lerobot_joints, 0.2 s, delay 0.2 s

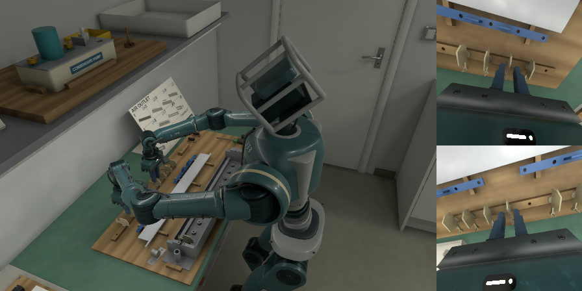R joints 78 5 -87 48 -100 84 -137, 585 -50 888, 0 0 -100, 0 100 0, 19. L joints 82 21 -96 59 88 -79 39, 586 151 887, 0 0 -100, 1 100 0, 19. Torso joints 421. Base. Camera -109 844 1828, 32 -75 -58, -93 -37 -3
{"right_j1.pos": 78.2, "right_j2.pos": 5.2, "right_j3.pos": -87.1, "right_j4.pos": 47.8, "right_j5.pos": -99.9, "right_j6.pos": 83.6, "right_j7.pos": -136.9, "right_grip.pos": 17, "left_j1.pos": 82.2, "left_j2.pos": 20.9, "left_j3.pos": -95.8, "left_j4.pos": 59.3, "left_j5.pos": 88.0, "left_j6.pos": -78.7, "left_j7.pos": 38.7, "left_grip.pos": 17, "t1.pos": 420.5, "forward.pos": 0.0, "left.pos": 0.0, "turn_left.pos": 0.0}

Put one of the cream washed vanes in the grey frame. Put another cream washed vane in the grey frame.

{"right_j1.pos": 76.9, "right_j2.pos": 4.6, "right_j3.pos": -87.6, "right_j4.pos": 46.2, "right_j5.pos": -100.4, "right_j6.pos": 82.0, "right_j7.pos": -137.6, "right_grip.pos": 17, "left_j1.pos": 80.6, "left_j2.pos": 20.1, "left_j3.pos": -95.9, "left_j4.pos": 57.7, "left_j5.pos": 87.3, "left_j6.pos": -77.3, "left_j7.pos": 38.0, "left_grip.pos": 17, "t1.pos": 420.6, "forward.pos": 0.0, "left.pos": 0.0, "turn_left.pos": 0.0}
